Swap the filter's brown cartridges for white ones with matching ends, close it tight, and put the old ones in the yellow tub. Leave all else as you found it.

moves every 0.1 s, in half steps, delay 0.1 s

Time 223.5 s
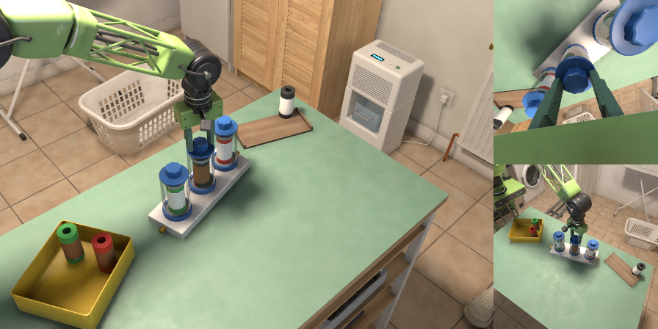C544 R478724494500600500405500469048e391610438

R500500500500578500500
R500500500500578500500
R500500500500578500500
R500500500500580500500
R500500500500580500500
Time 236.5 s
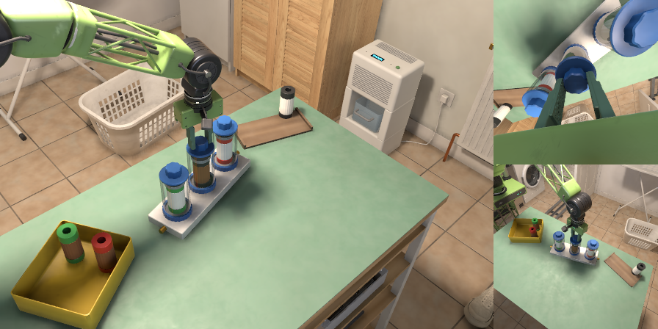C544 R478723494500600500425500434036e390610438

R500500500500420500500
R500500500500420500500
R500500500500422500500
R500500500500422500500
R500500500500420500500
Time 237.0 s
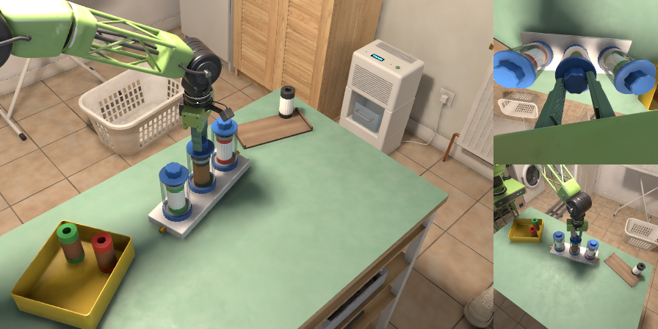C544 R478723494500600500491500400036e390610438

R500500500500420500500
R500500500500434500512
R500500500500466500500
hold
hold
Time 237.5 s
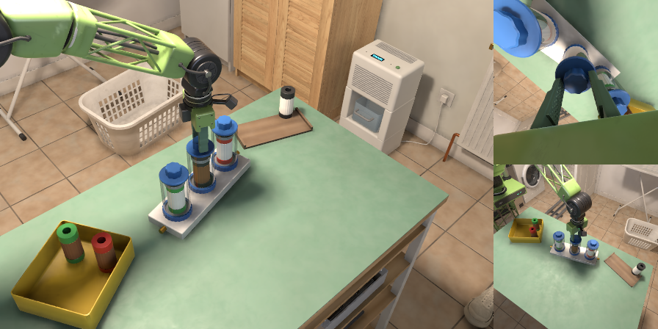C544 R478723494500600500537500407049e390610438

R500500500500512500500
R500500500500544500500
R500500500500570500500
R500500500500578500500
R500500500500578500500
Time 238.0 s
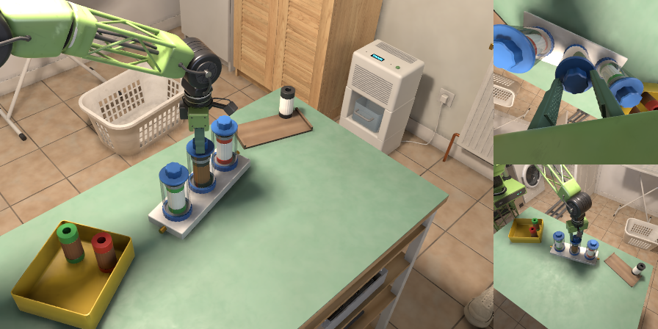C544 R478723494500600500485500401049e390610438

R500500500500578500500
R500500500499580502500
R500500500499580502500
R500500500500578500500
R500498500500578500500
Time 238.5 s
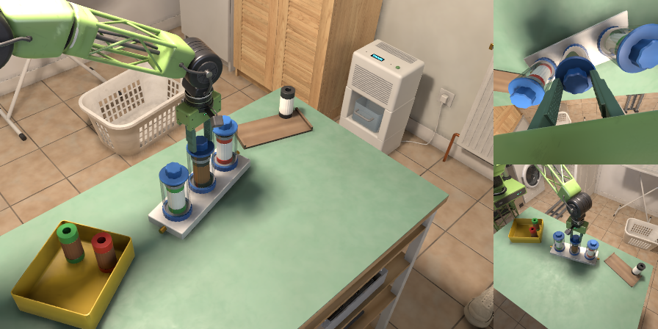C544 R478723494500600500425500433049e391610438

R500500500500578500500
R500502500498578499500
R498500499500580500500
R500500500500580500500
R500500500500578500500
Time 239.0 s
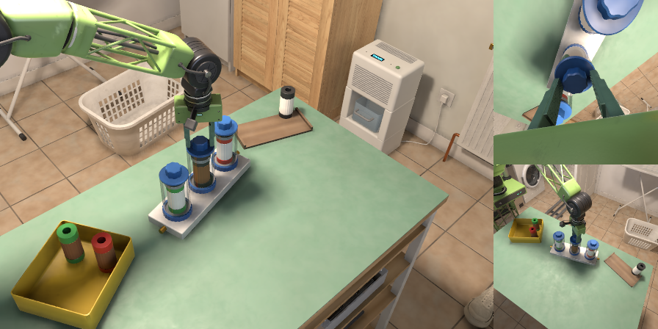C544 R478723494500600500400500504049e390610438

R499500502500578500500
R500498500500578500500
R500500500500578500500
R500502500500578500500
R500500500500580500500
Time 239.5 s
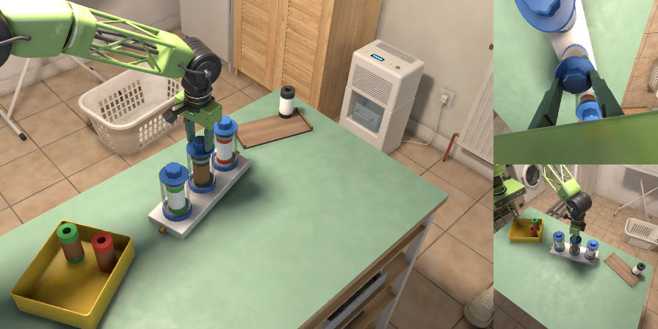C544 R478723494500600500430500571049e390609438

R500500500500580500500
R500500500500578500500
R500500500500578500500
R500500500500578500500
R500500500500578500500
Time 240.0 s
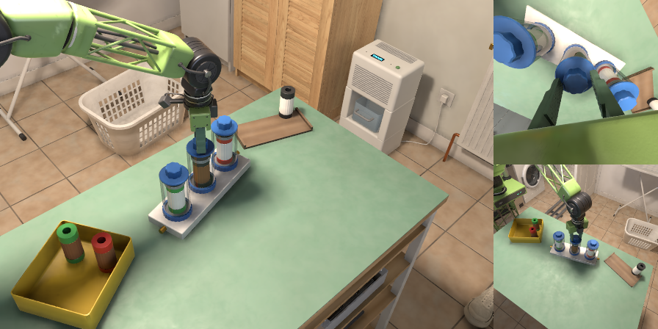C544 R478723494500600500498500600049e390610438

R500500500500578500500
R500500500500580500500
R500500500500580500500
R500500500500578500500
R500500500500578500500
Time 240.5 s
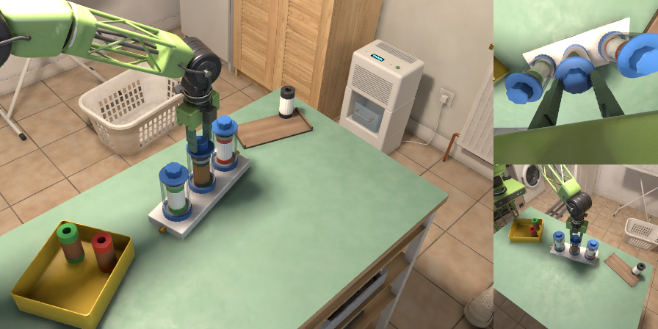C544 R478723494500600500568500573049e390610438

R500500500500558500500
R500500500500524500500
hold
R500500500500500500481
hold
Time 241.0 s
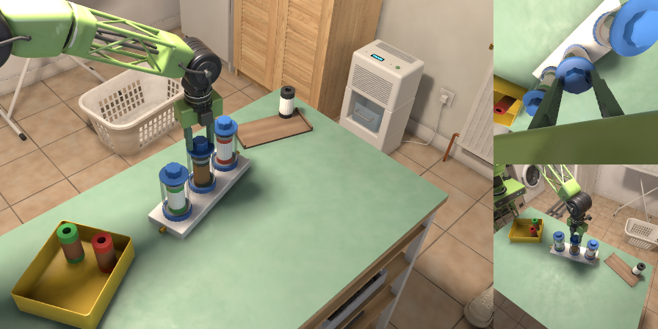C544 R478723494500600500585500553045e390610438

hold
hold
hold
hold
R500498500500468500490
R500498500500438500500
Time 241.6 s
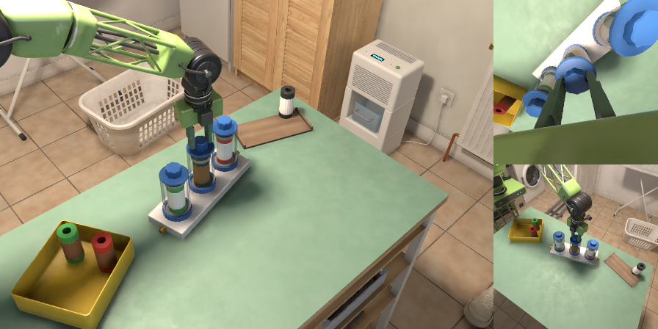C544 R478723494500600500575500567037e390610438

R500496500500428500500
R500496500500428500500
R500494500500428500500
R500494500500428500500
R500494500500426500500
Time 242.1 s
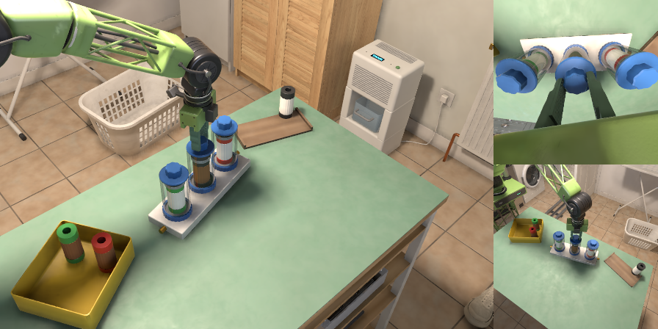C544 R478723494500600500521500598037e390609438

R500494500500422500500
R500494500500422500500
R500494500500422500500
R500494500500422500500
R500494500500422500500
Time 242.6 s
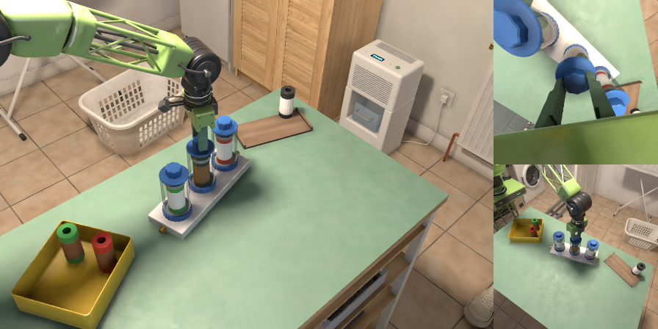C544 R478722494500600500449500586037e390609438

R500494500500422500500
R500494500500420500500
R500494500500420500500
R500494500500422500500
R500494500500422500500
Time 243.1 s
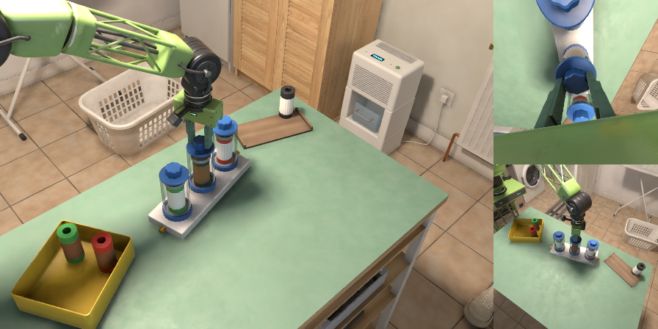C544 R478722494500600500404500527037e390609438

R499494502499422502500
R499494502499422502500
R500494500500422500500
R500494500500422500500
R500494500499422502500
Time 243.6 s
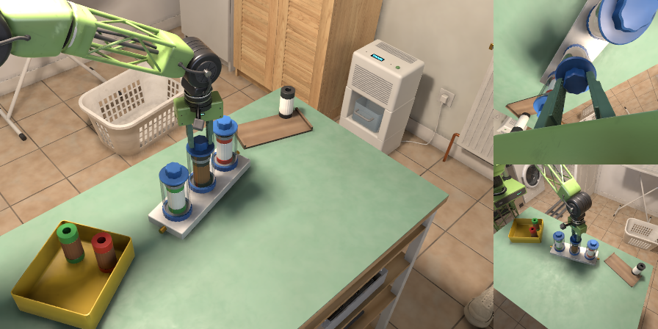C544 R478722494500600500415500447037e390609438

R499494502500422500500
R499494502500422500500
R499494502500420500500
R500494500500420500500
R500494500500422500500
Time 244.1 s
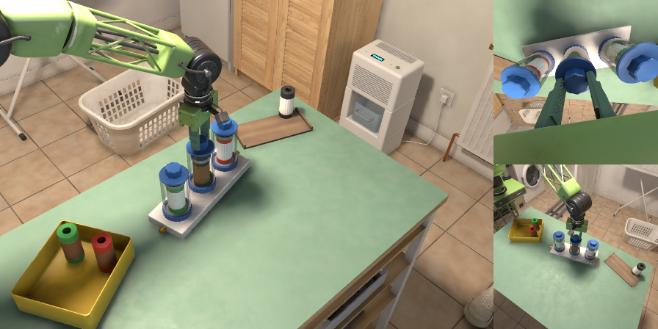C544 R478722494500600500475500403037e390609438

R498494499500422500500
R497494501500422500500
R498494499500424500500
R500498500499446502500
R500500500499478502500
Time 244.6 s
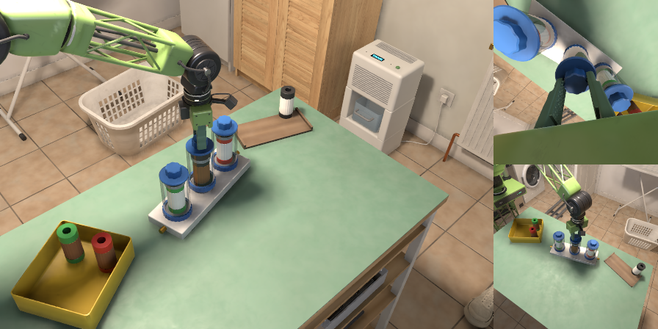C544 R478721494500600500535500406037e390609438

R500500500500496500500
hold
R500498500
R500466500
R500418500500502500500
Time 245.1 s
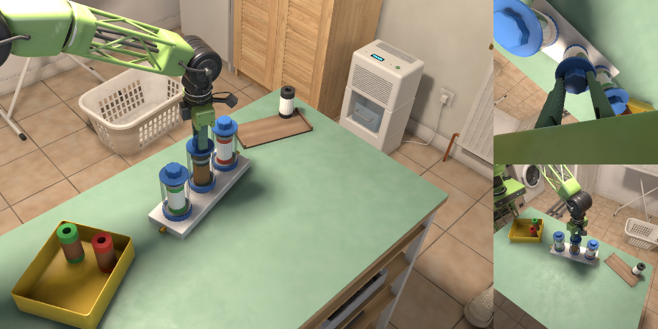C544 R478719494500600500536500407037e389608438

R498390499500504500500
R500388500500506500500
R500392500
R500390500500504500500
R504394488500506500500
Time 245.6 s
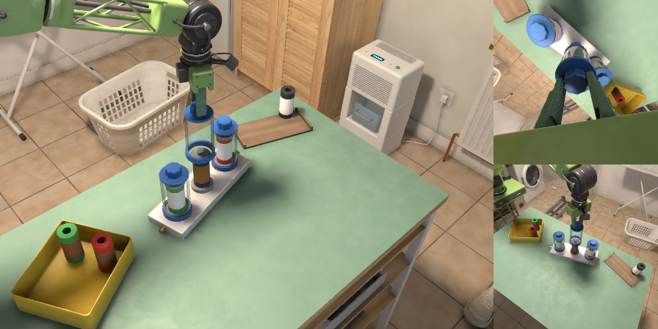C544 R478685494500600500532500405037e383600434

R508404471500508500500
R514440442500508500500
R520488416500506500500
R524530404500506500500
R524544404
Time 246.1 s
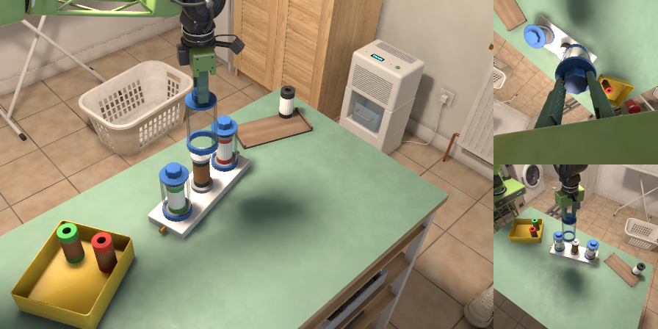C544 R483678477500600500526500403037e383594423

R521546405500504500500
R522552408500506500500
R519560413500506500500
R516570423498508499500
R514584442498508499500
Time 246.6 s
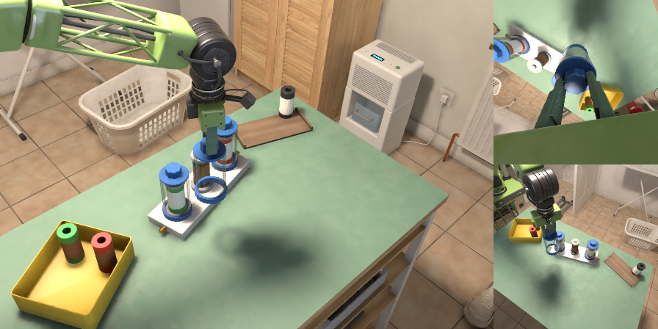C544 R488695452500600500521500402037e387593411

R508596462500506500500
R504602479
R502604492500502500500
R500594500500502500500
R499576502500502500500
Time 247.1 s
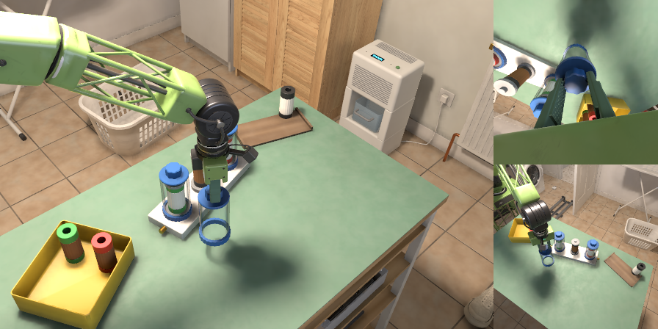C544 R489725447500600500517500401037e396601411

R497554501
R500538500
R500522500
hold
hold
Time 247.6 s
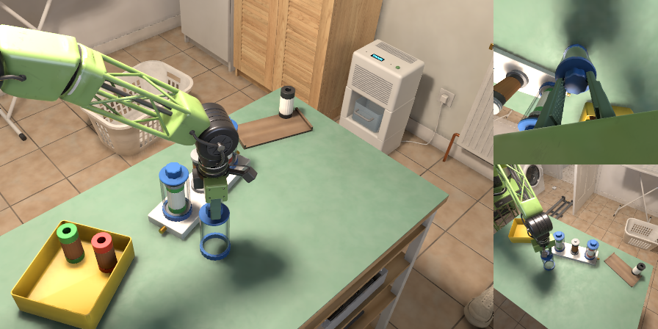C544 R489732447500600500517500401037e399605413

R500500500500500500515
hold
hold
hold
hold
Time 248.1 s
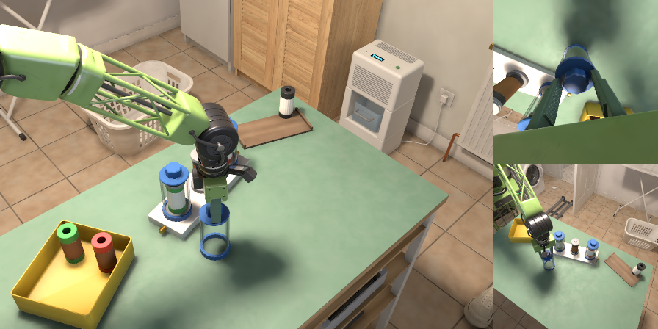C544 R489732447500600500517500401052e399605413

hold
hold
hold
R500502500
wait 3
R499460502
R497426510500496500482
R489434539500492500500
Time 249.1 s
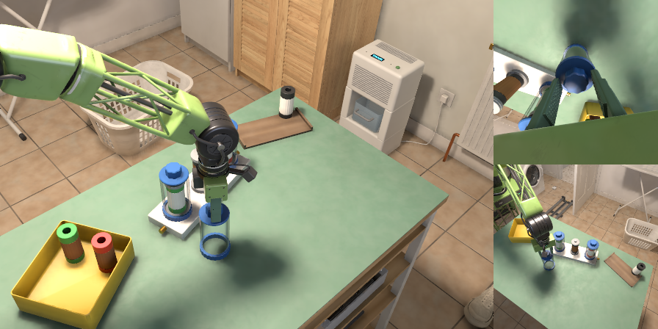C544 R489724448500600500518500402048e396602412

R485470573500490500500
R482494589499490502500
R477496589500490500500
R479500590500490500500
R479500590500490500500
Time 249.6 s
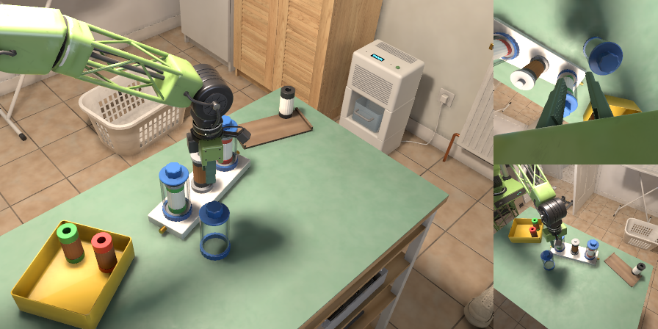C544 R484720470500600500527500404034e392604424

R479500590500490500500
R478502588500490500500
R480516580500490500500
R485526564502492501500
R493518537
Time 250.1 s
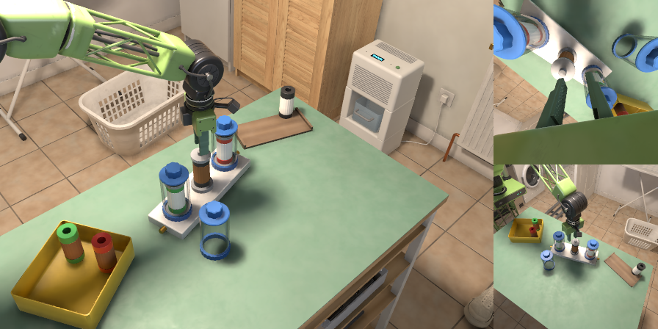C544 R479722491500600499535499406034e391609438

R497506510
hold
R500500500
R500506500
R500530500
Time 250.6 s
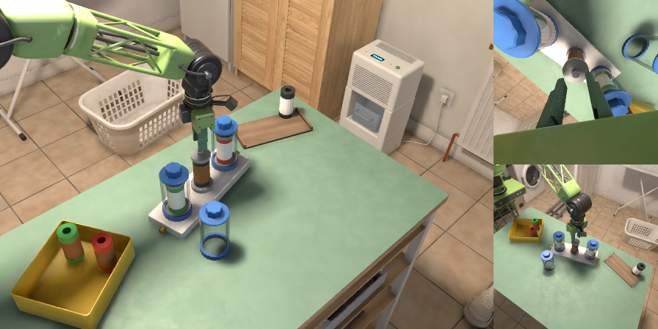C544 R478724494499600500536500407034e391610438

R500554500
R500542500499500497500
R500512500
R500498500500500500500
R502502501499500502466
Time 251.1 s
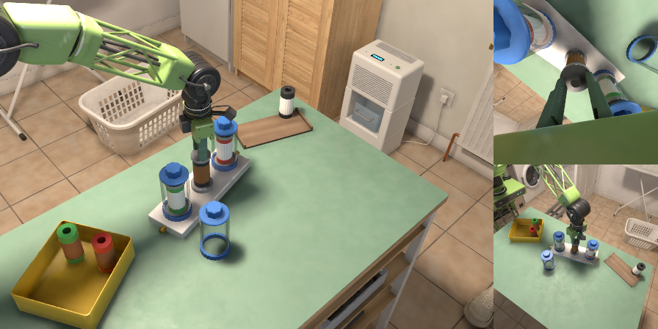C544 R478731494501600500536500407034e393613440

R500500500500500500500
hold
hold
hold
hold
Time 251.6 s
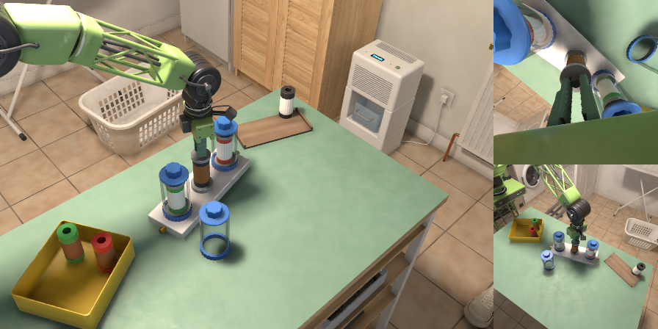C544 R478731494500600500536500407015e393613440

hold
hold
R513470493500502500500
R530446481500504500500
R555462467500504500500
R574498459500506500500
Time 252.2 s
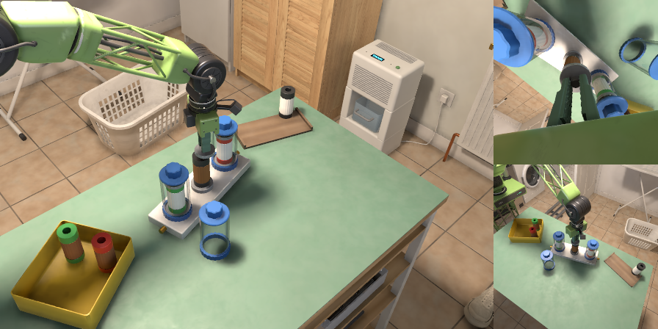C544 R485724490501600500534500406015e395613437

R583522455500508500500
R579530455500508500500
R569548461500506500500
R554570469500506500500
R533582479501504498500
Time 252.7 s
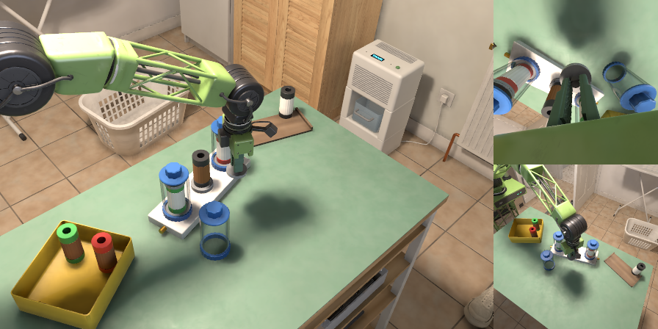C544 R504735479499600500528500404015e409628432

R516592490501502498500
R505596498
R503594499500504500500
R500572500
R500552500
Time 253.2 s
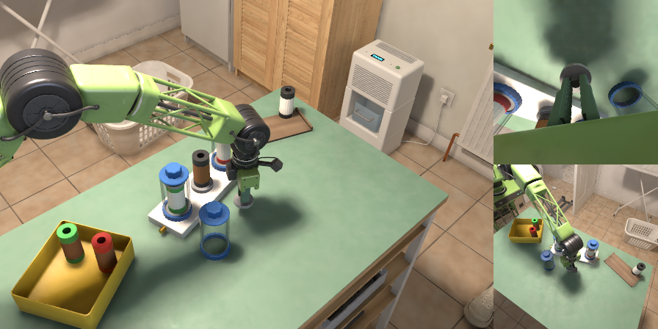C544 R507760478500600500525500403015e416640434

R500538500
R500532500
R500518500
hold
R500502500
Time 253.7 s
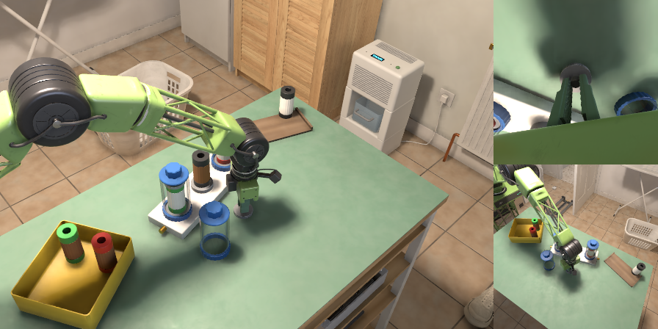C544 R507766478500600500525500403015e418643435

hold
R500502500500500500514
hold
hold
hold
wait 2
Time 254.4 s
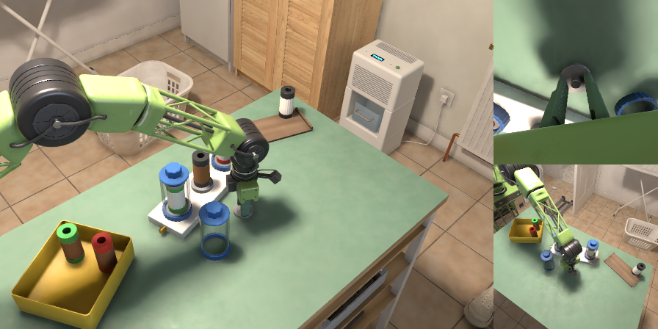C544 R507766478500600500525500403029e418643435

R500456500500498500535
R500412500
R497392501
R496402503500498500500
R487406509
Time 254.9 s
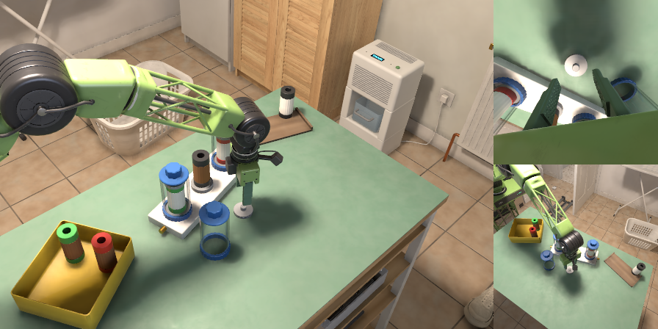C544 R506743478500600500527500404064e413633432

R472406515500496500500
R452428529499494502500
R434446538499492502500
R421464545500492500500
R418478548500492500500
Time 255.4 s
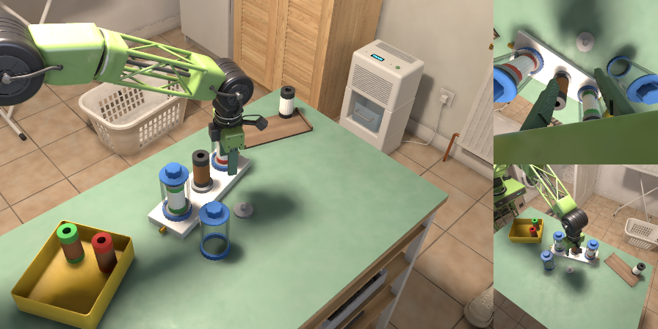C544 R492727487500600500532500405064e399617435

R424500544500492500500
R436514537
R463512520499498502500
R488504505
hold
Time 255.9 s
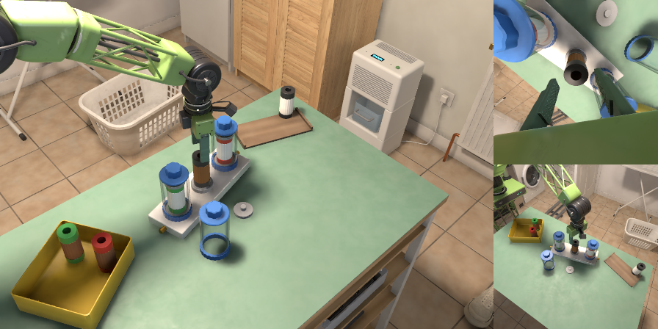C544 R478728494500600500536500407064e392612439

hold
R500520500
R500540500
R501550503
R499544502
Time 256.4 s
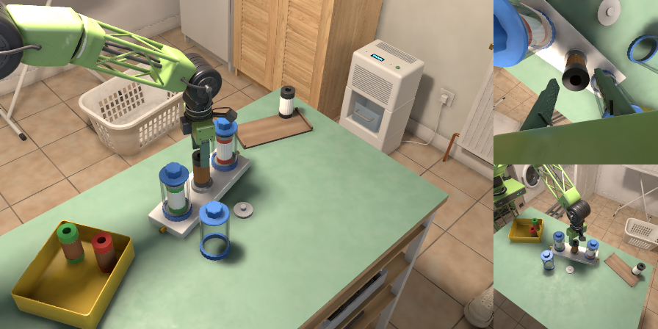C544 R478735494500600500536500407064e394615441

R500526500501500498500
hold
hold
R500500500500500500460
R500500500500500500460
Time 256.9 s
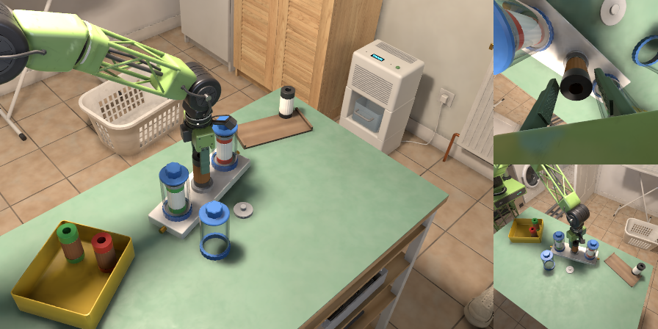C544 R478739494500600500536500407064e395616441

R500500500500500500460
R500500500500500500460
R500500500500500500460
R500500500500500500490
R500500500500500500490
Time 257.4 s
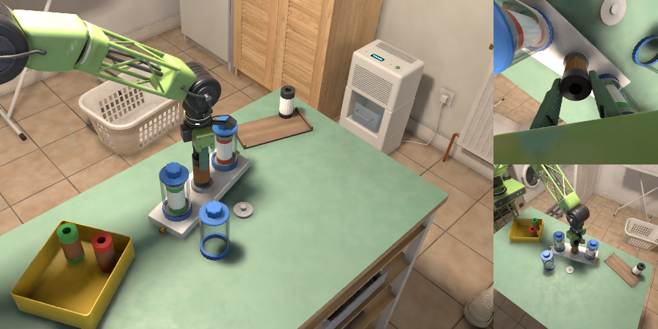C544 R478739494500600500536500407045e395616441

R500500500500500500490
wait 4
R500454500500502500500
R500406500
R498382499500502500500
R502390501500504500500
R500392500499504502500
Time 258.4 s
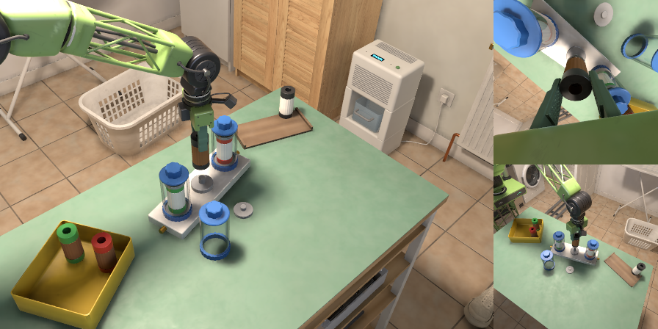C544 R478716494500600500534500406045e389607437

R496390498500504500500
R488396489500504500500
R473408473500506500500
R452440449500506500500
R435480434500504500500
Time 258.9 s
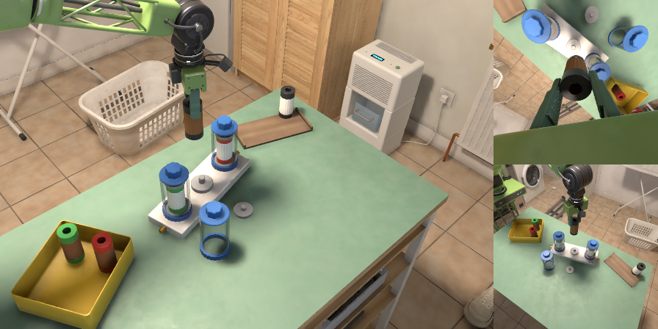C544 R472691488501600500529500404045e378594429

R428510426499504502500
R426524425499504502500
R426530425499504502500
R426530425499504502500
R426530425500504500500
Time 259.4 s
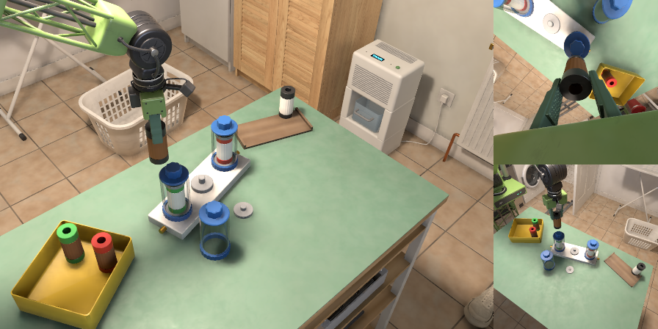C544 R452697467500600500526500403045e364579416

R426530425500504500500
R426528425
R428530426499504502500
R428530426
R426530425497504501500
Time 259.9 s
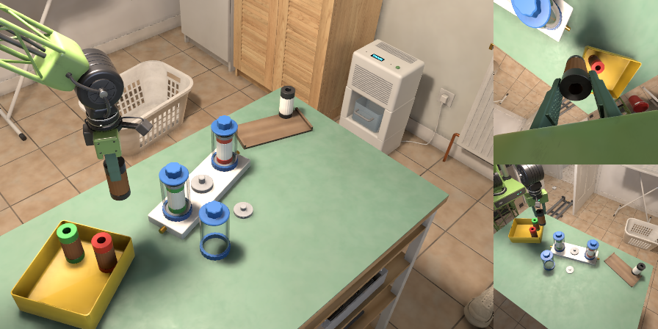C544 R431706446500600501522501403045e352569405

R426530425
R426530425500504500500
R428530426500504500500
R428530426499504502500
R428532426499504502500
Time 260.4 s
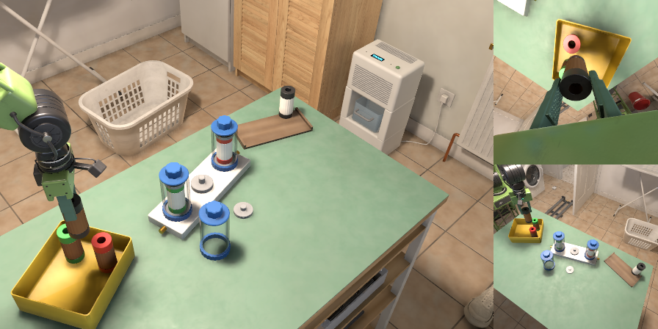C544 R411715425501600500519500402045e343563395

R429536428499504502500
R436550436499504502500
R450560448500504500500
R471540469
R489512490
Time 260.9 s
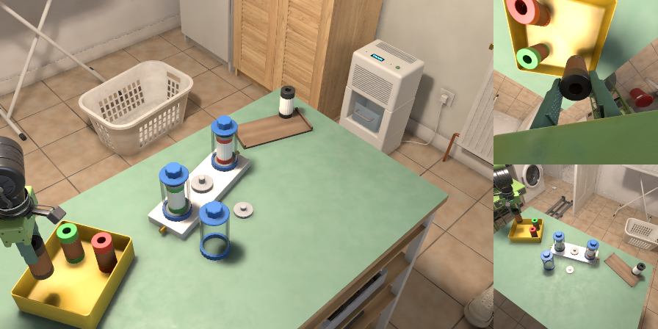C544 R396728410500600501515501401045e344563391

hold
hold
hold
hold
R507540499
